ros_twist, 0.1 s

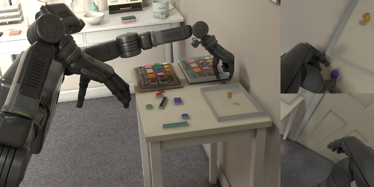R 368 -329 263, 0 0 -100, 100 0 0, 96, tips 15 -12 123, 21 106 124, 4 106 125, -13 107 122, -28 104 102. L 810 253 37, 2 -1 -100, -86 51 -2, 18, tips 15 -24 124, 15 -70 126, 6 -44 74, -10 -40 66, -21 -39 60. Base. Camera 478 -1168 684, -1 90 -44, 100 -2 -8

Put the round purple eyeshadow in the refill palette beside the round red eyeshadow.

right_twist: {linear: {x: 0.000, y: 0.000, z: 0.000}, angular: {x: 0.00, y: 0.00, z: 0.00}}
right_gripper: {position: 0.096}
right_thumb: {thumb_x: 0.000, thumb_y: 0.000, thumb_z: 0.000}
right_index: {index_x: 0.000, index_y: 0.000, index_z: 0.000}
right_middle: {middle_x: 0.000, middle_y: 0.000, middle_z: 0.000}
right_ring: {ring_x: 0.000, ring_y: 0.000, ring_z: 0.000}
right_little: {little_x: 0.000, little_y: 0.000, little_z: 0.000}
left_twist: {linear: {x: 0.000, y: 0.004, z: -0.016}, angular: {x: 0.00, y: 0.00, z: 0.00}}
left_gripper: {position: 0.018}
left_thumb: {thumb_x: 0.000, thumb_y: 0.000, thumb_z: 0.000}
left_index: {index_x: 0.000, index_y: 0.000, index_z: 0.000}
left_middle: {middle_x: 0.000, middle_y: 0.000, middle_z: 0.000}
left_ring: {ring_x: 0.000, ring_y: 0.000, ring_z: 0.000}
left_little: {little_x: 0.000, little_y: 0.000, little_z: 0.000}
cmd_vel: {linear: {x: 0.000, y: 0.000}, angular: {z: 0.00}}
